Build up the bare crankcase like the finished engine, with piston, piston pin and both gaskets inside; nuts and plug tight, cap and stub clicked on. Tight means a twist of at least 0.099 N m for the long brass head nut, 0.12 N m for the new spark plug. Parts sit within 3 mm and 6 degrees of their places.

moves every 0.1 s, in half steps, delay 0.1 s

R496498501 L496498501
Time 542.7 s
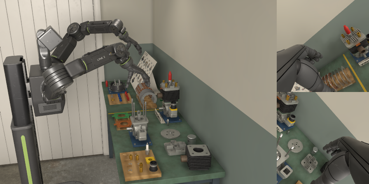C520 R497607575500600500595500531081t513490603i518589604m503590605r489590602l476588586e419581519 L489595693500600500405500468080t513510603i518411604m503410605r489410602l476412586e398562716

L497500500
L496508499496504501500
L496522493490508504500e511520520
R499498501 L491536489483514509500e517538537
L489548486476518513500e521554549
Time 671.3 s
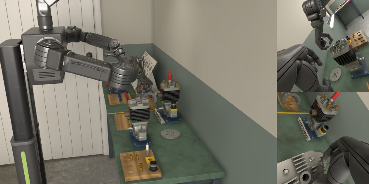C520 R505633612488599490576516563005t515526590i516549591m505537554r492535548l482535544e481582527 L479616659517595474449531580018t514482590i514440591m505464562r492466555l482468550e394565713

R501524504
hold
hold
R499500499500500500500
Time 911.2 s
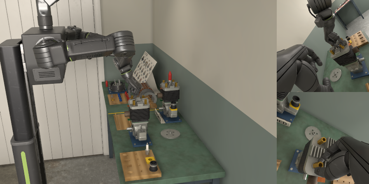C520 R490635610478597510590524463003t512528604i515549605m506537553r492536547l482535543e482550548 L479616658517595474449531580018t514482590i514440591m505464562r492466555l482468550e394565713

R497496494500550500500t500499500i500501500
R499488496500502500500t500499500i500502500
R500480497501464501500t500499500i500502500
R501480501503424506500t500498500i500502500
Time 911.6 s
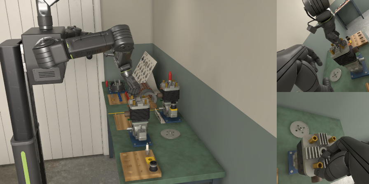C520 R490634610480597513583524450006t512526605i515551605m506537553r492536547l482535543e481547551 L479616658517595474449531580018t514482590i514440591m505464562r492466555l482468550e394565713

R501488504503392511500t500497500i500504500
R500496506501372510500i499504500m500499503r500500501l500500502e515532431
R500500503500366506500m500499506r500497503l500499503
R499500501501366501500t501499500m500499506r500498505l501498505
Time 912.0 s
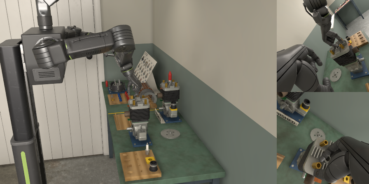C520 R490632611471596495594530515010t512523605i514555605m506536556r492535549l482534544e483549541 L479616658517595474449531580018t514482590i514440591m505464562r492466555l482468550e394565713

R497500503503366500500i499501500m500500505r500499503l500499503
R493498504503364500500m500500504r500500502
R492498503501364499500m500500502r500500502l500500501
R493498501501364499500m500500502
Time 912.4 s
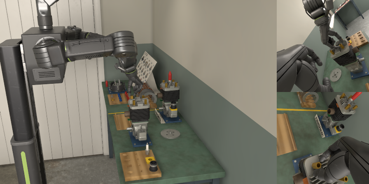C520 R489632611483595476554530579011t513523605i513556605m506536561r492534552l482533547e483552534 L479616658517595474449531580018t514482590i514440591m505464562r492466555l482468550e394565713

R492500500503364500500r500500503l501500503
R493498499507364501500l500500501
R493500496511364503500l500500501e501556493
R493506493511364503500l500500501e500556508
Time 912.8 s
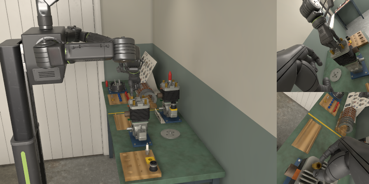C520 R489632611504596473480527594011t513523605i513556605m506536562r492534555l482533549e484559532 L479616658517595474449531580018t514482590i514440591m505464562r492466555l482468550e394565713

R493512493507368501500t500504500i500498500e499552527
R493514496503386500500t500506500i500495500e497542537
R494512497500410500500e497528540
R497506497500446500500t500505500i500495500
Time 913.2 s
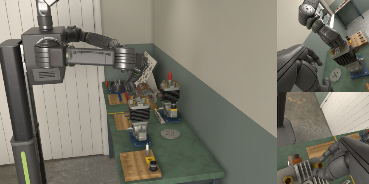C520 R489635611519597485424524560005t513526605i513552605m506536562r492534555l482533550e484567537 L479616658517595474449531580018t514482590i514440591m505464562r492466555l482468550e394565713

R497502497500474500500t500500499i500495500
Ri501495500
Rt500508498i501494498
Rt501516495i502489495m500500498r500500498l500500498
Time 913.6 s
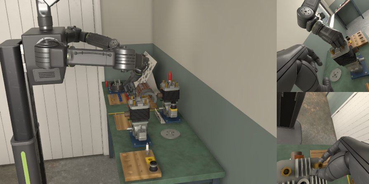C520 R489635611520597487417524550004t513526604i513549606m506536562r492534555l482533550e483567538 L479616658517595474449531580018t514482590i514440591m505464562r492466555l482468550e394565713

R500500497500508500500t502522493i503484493m500500497l501500498
R500500497500546500500r500500497
R500498500501588499500t502519493m500500497l501500498e503482469
R501498499501620499500m500500497r500500498
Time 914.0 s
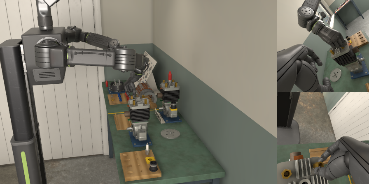C520 R489635611517597482431524568001t511529604i515549605m506536559r492534553l483533548e484566535 L479616658517595474449531580018t514482590i514440591m505464562r492466555l482468550e394565713

R503498500501632499500t504518493i501484493r500500498l500500498
R504500499500634500500m500500497r500500498l500500498e500448480
R504500499500634500500
R504498496501634501500t506518493m500500497r500500498l500500498
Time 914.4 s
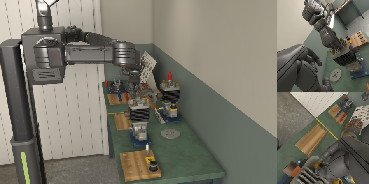C520 R489635611500597475499525597001t511529604i515549605m506536556r492534550l482533546e484558531 L479616658517595474449531580018t514482590i514440591m505464562r492466555l482468550e394565713

R504500496503634500500
R503500494501636499500
R503500494501636499500m500501499r499501498l500501499e500498531
R501498493500636500500
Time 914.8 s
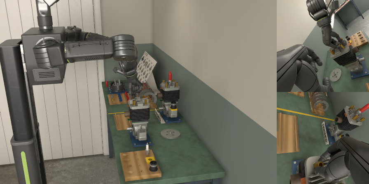C520 R490635611482597483569524568002t513529604i515550605m506536554r492534549l482533544e484554533 L479616658517595474449531580018t514482590i514440591m505464562r492466555l482468550e394565713

R501498493500636500500
R500500492500636500500e499514550
R499500493500636500500e492480574
R497500492499636499500e483448588
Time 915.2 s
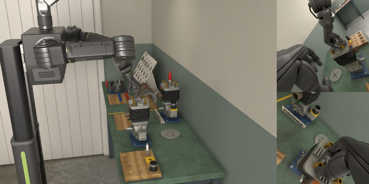C520 R490635610475597502597525497002t513528604i515549605m506537553r491535548l482534544e483555541 L479616658517595474449531580018t514482590i514440591m505464562r492466555l482468550e394565713

R496498493499628499500t503514495i501488495r500501500l500501499e476438592
R497498494499594499500t501505499i500496499l500501500e480458565
R497496494t500499500i500501500r500499500l500500501
R499488496500502500500t500499500i500501500r500499500l500499501
